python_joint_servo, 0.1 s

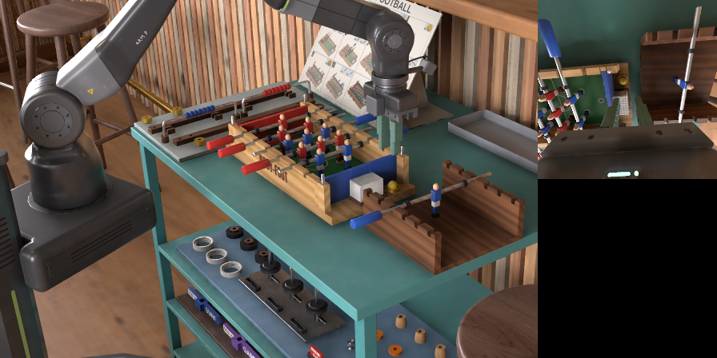R joints 42 55 59 0 66 -23, 487 -470 132, -1 1 -100, -33 -95 0, 26. Torso joints 423. Base. Camera -849 -1341 897, 66 59 -46, 64 -77 -7
arm.servo_j([0.729, 0.960, 1.035, -0.001, 1.152, -0.397])
arm.gripper.move(0.026)
torso.move(0.423)
base.move(0.000, 0.000, 0.000)

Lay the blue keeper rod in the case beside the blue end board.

arm.servo_j([0.806, 1.023, 0.906, 0.000, 1.207, -0.465])
